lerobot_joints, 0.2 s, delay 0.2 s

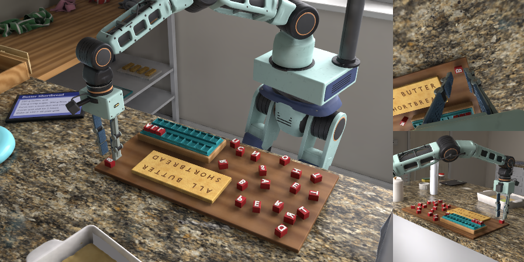R joints 23 64 33 48 -31 75 -10, 690 -127 64, -1 0 -100, 19 -98 0, 34. Torso joints 416. Base. Camera 1244 753 785, -59 -59 -55, -70 72 -2
{"j1.pos": 23.4, "j2.pos": 64.3, "j3.pos": 32.8, "j4.pos": 47.9, "j5.pos": -30.6, "j6.pos": 74.7, "j7.pos": -9.9, "grip.pos": 25, "t1.pos": 415.9, "forward.pos": 0.0, "left.pos": 0.0, "turn_left.pos": 0.0}

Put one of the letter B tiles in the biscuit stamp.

{"j1.pos": 23.0, "j2.pos": 64.9, "j3.pos": 32.3, "j4.pos": 47.0, "j5.pos": -30.4, "j6.pos": 74.3, "j7.pos": -8.2, "grip.pos": 25, "t1.pos": 415.9, "forward.pos": -0.2, "left.pos": 0.1, "turn_left.pos": 0.0}
